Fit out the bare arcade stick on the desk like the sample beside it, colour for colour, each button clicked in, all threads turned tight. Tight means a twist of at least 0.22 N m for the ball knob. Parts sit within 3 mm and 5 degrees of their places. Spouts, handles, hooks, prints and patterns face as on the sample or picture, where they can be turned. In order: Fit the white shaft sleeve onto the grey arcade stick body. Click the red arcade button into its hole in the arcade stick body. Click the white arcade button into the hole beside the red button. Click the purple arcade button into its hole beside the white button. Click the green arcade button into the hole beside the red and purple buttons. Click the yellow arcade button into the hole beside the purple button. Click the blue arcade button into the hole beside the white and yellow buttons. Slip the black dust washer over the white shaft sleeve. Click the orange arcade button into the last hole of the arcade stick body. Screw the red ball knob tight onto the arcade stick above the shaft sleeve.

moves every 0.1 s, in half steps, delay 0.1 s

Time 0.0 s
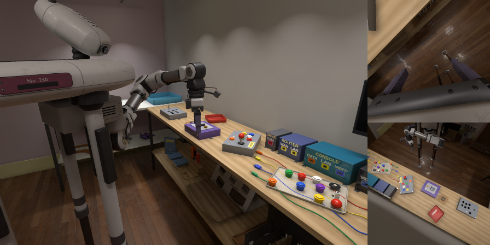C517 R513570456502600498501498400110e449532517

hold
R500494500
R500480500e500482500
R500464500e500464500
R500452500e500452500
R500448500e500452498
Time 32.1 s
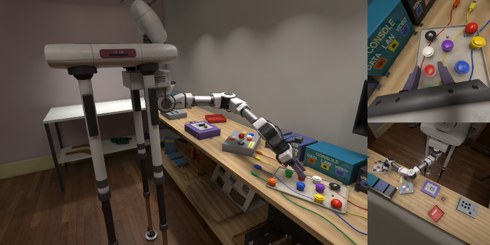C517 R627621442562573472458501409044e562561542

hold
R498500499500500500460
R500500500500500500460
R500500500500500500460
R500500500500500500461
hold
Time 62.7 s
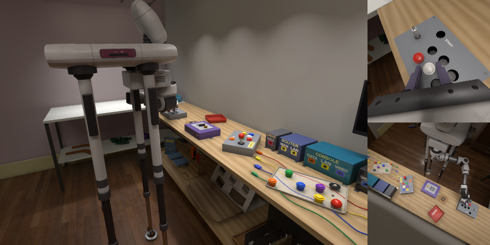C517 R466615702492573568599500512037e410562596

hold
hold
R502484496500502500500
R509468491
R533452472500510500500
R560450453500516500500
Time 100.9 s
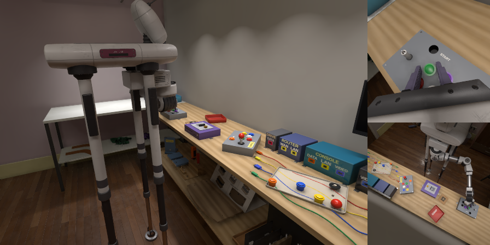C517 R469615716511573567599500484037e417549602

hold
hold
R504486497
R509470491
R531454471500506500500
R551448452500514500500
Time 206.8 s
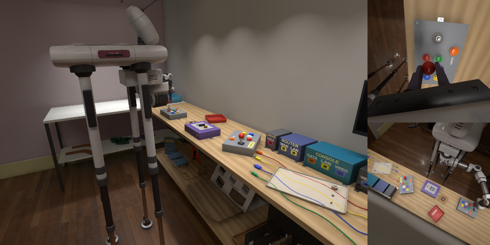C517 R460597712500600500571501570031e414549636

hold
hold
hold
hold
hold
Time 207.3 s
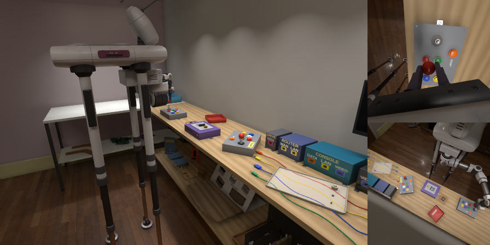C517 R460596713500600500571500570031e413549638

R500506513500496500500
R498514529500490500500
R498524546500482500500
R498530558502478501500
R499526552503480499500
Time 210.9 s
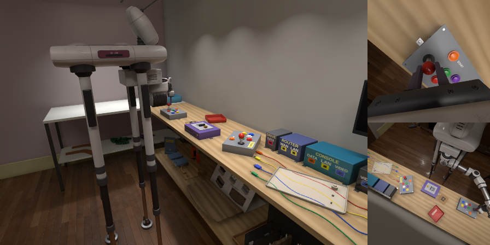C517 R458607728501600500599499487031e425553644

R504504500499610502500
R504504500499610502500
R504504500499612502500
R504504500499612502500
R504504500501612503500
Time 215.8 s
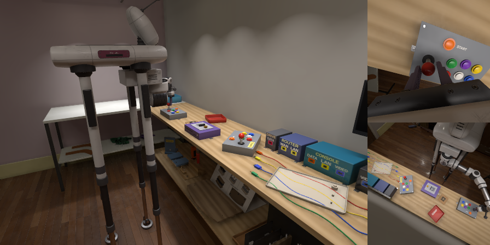C517 R459607728500600499590500456039e426551645

R500500500502382501500
R500500500502382501500
R500500500501384498500e496508498
R500500500501384498500
R500502500500384500500
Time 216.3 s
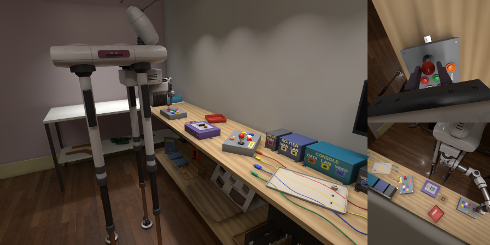C517 R459607728500600500583500555039e426551645

R500500500502384501500
R500500500502382501500
R500500500500382500500
R500500500501384498500
R500500500501384498500
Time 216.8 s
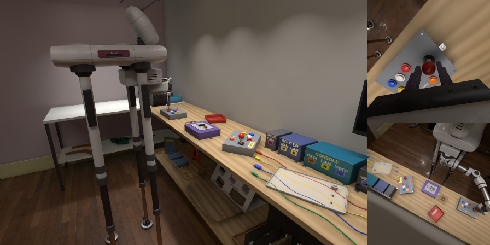C517 R459607728500600500494500600039e426551645

R498500499500384500500
R500500500500394500500
R502500501500434500500
R500500500500474500500
hold
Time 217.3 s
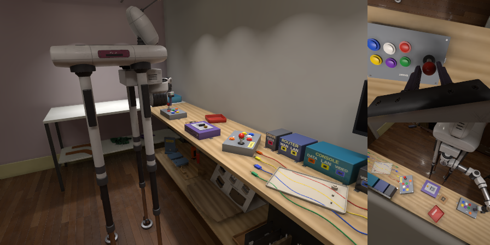C517 R459607728500600500424500565039e426551645

R500500500500500500461
hold
hold
hold
R501500498500512500500
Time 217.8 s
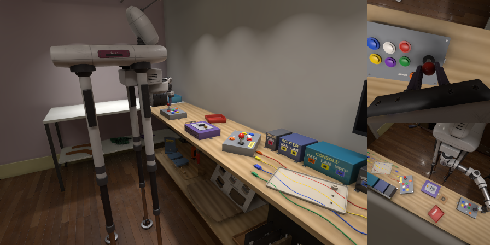C517 R458607728500600500423500564031e426551645

R501500498500552500500
R501500498500592500500
R501500498500612500500
R501500498497618501500
R501500498497618501500
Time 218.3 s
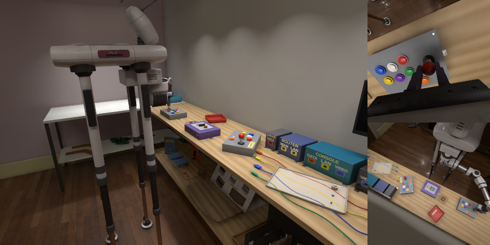C517 R458607728500600500476500597031e426551644

R501500498499618502500
R501500498497618501500
R501500498497620501500
R503500499497620501500
R503500499497618501500
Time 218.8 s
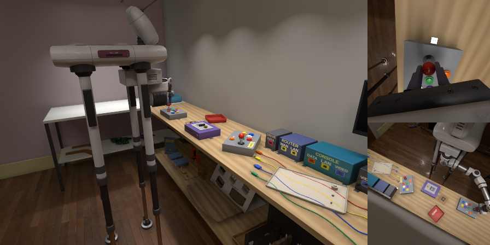C517 R458607728500600501573499569031e425551644

R503500499497616501500
R503500499496618503500
R503500499498618504500
R503500499499618502500
R503500499499618502500
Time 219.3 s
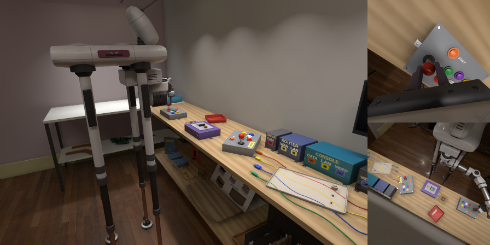C517 R458607728501600500598499483031e425551644

R503500499499618502500
R503500499501618503500
R503500499501618503500
R503500499501618503500
R503500499501618503500
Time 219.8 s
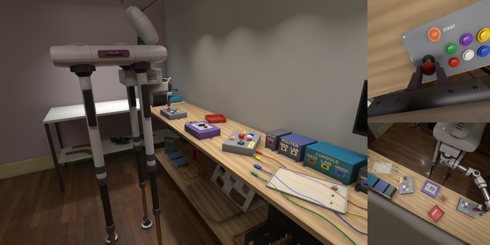C517 R458607728501600500525499403031e426552644

R503500499501618503500
R503500499501618503500
R503500499500618500500
R503500499500618500500
R503500499500618500500
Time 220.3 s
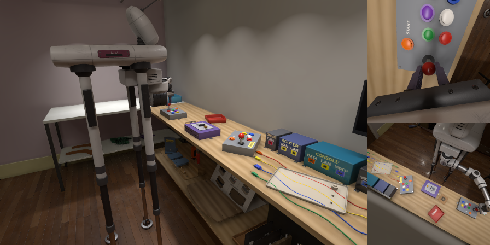C517 R458607728500600500429500430031e426552644

R503500499497618501500
R503500499499618502500
R503500499499608502500
R503500499499566502500
R503500499499526502500
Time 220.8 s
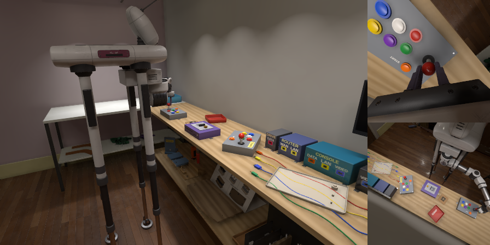C517 R458607728501600500401501513031e426552644

hold
hold
R500500500500500500500
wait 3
R500500500500500500510
R500500500500500500508
hold
hold
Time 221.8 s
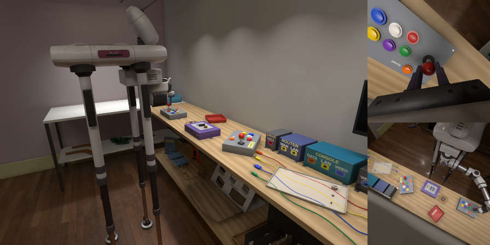C517 R458607728501600500403501525031e425552644

R500500500500494500500
R501500498499458502500
R501500498499414502500
R503500499500390500500
R500500500500384500500
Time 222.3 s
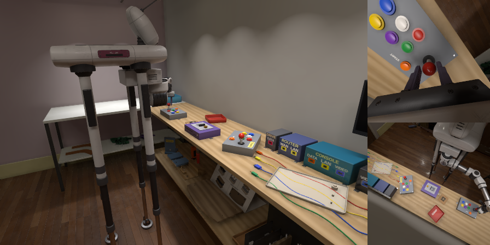C517 R459607728500600500400500495039e426552645

R500500500500384500500
R500500500502384501500
R501500498503384499500
R500500500503382499500
R500500500501382498500
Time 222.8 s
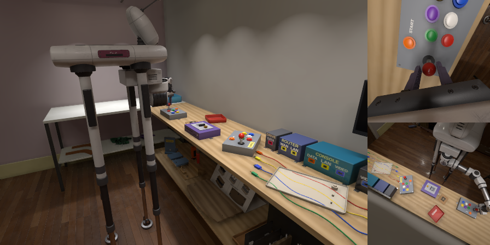C517 R459607728500600500444500417039e426551644

R500500500500384500500
R500500500500384500500
R500500500500384500500
R500500500503382499500
R500500500503382499500
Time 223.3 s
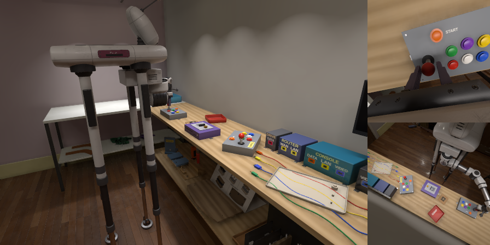C517 R459607728500600499552499415039e426550645

R500500500502384501500
R500500500500384500500
R500500500501384498500
R500500500501382498500
R500500500500382500500
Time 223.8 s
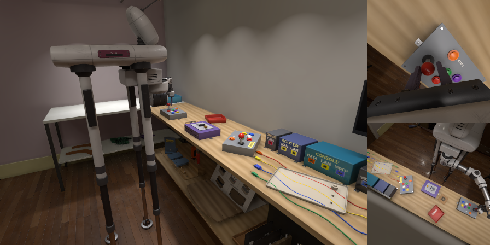C517 R459608728500600500600500502039e426550644

R500500500500384500500
R500500500502384501500
R500500500502384501500
R500500500500384500500
R500500500501384498500e499506502
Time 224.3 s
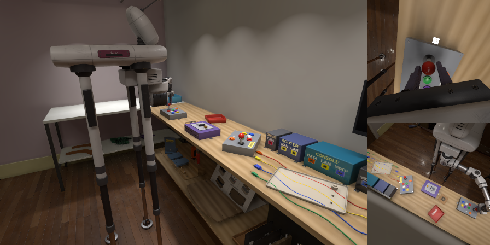C517 R459607728500600500549500587039e426549644

R500500500500382500500
R500500500500382500500
R500500500502384501500
R500500500502390501500
R500500500500424500500
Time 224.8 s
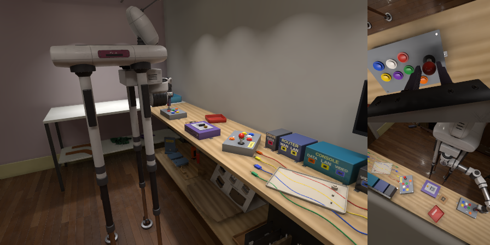C517 R459607728500600500449500586039e426549644

hold
R500500500500494500500
R500500500500500500461
hold
hold
hold
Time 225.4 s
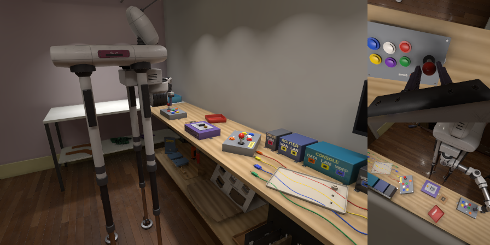C517 R459607728500600500423500564039e426548644

hold
hold
R503500499500506500500
R503500499500542500500
R503500499498586499500
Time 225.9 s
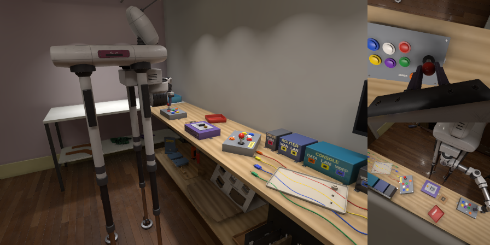C517 R458607728500600500426500567031e426548644

R503500499498612499500
R503500499498618499500
R503500499497618501500
R503500499497618501500
R503500499497618501500
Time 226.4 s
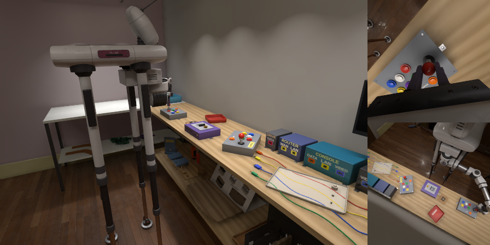C517 R458607728500600501514499599031e426549644

R503500499497618501500
R503500499497618501500
R503500499496620503500
R503500499496620503500
R503500499498618504500
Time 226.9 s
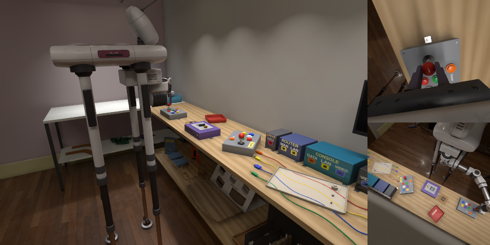C517 R458608728501600501588499547031e425550644

R503500499498618504500
R503500499498618504500
R503500499498620504500
R503500499500620504500
R503500499500618504500
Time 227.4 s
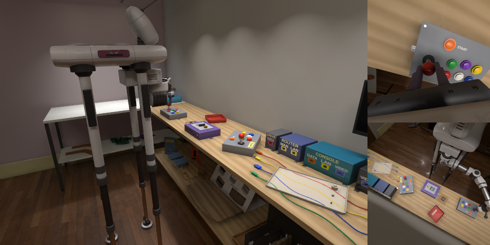C517 R458608728502600500585498448031e426550644

R503500499501618503500
R503500499501618503500
R503500499501620503500
R503500499502620501500
R503500499502618501500
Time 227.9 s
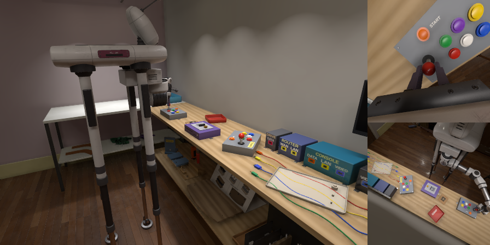C517 R458608728500600499488499401031e426551645

R503500499500618500500
R504500497500618500500
R504500497500620500500
R504500497500620500500
R503500499500618500500
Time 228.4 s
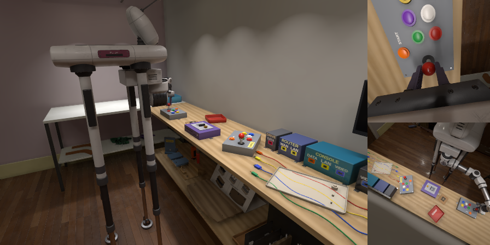C517 R458608728500600500408500460031e426551644

R503500499499612502500
R504500497499576502500
R504500497499534502500
hold
hold
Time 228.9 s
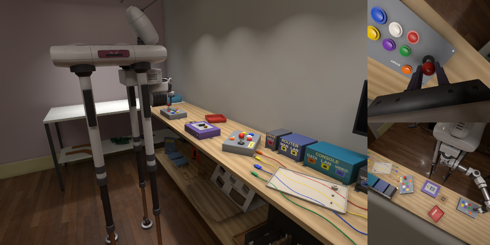C517 R458608728500600500403500524031e426551644

R500500500500500500500
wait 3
R501500498500500500510
R501500498500500500508
hold
hold
R500500500
hold
hold
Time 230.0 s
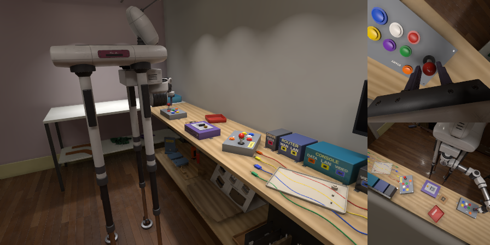C517 R459608728501600500403500524039e426551644

R501500498500468500500
R503500499500424500500
R503500499500394500500
R500500500500384500500
R500500500500382500500
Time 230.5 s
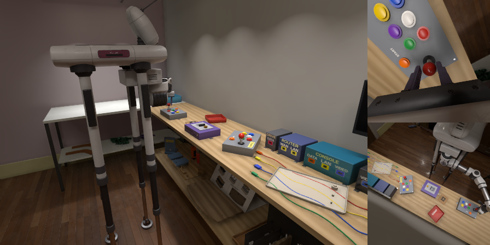C517 R459608728500600500402500480039e426551644

R500500500500384500500
R500500500502384501500
R500500500502384501500
R500498500501384498500
R500498500501384498500
